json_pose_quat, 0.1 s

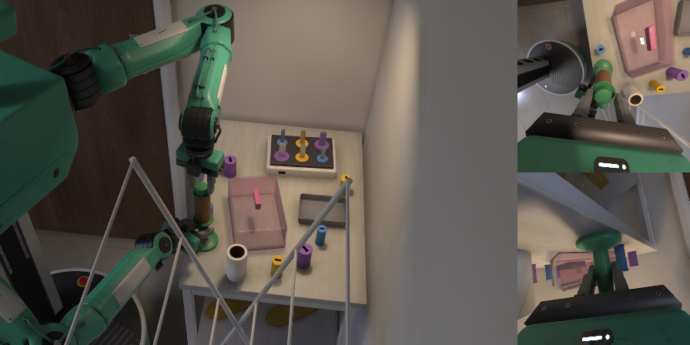R 417 287 54, 12 87 -48, -99 14 0, 29. L 418 282 230, 1 -1 -100, 99 15 0, 41. Base. Camera 1033 -545 1334, -33 61 -72, 86 51 3
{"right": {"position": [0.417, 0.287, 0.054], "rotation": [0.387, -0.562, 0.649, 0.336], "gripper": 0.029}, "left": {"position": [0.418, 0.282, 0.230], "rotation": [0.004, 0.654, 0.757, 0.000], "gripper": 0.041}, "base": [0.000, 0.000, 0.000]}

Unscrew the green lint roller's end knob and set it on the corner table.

{"right": {"rotation": [0.386, -0.562, 0.650, 0.336], "gripper": 0.001}, "left": {"rotation": [0.002, 0.815, 0.580, 0.001]}}
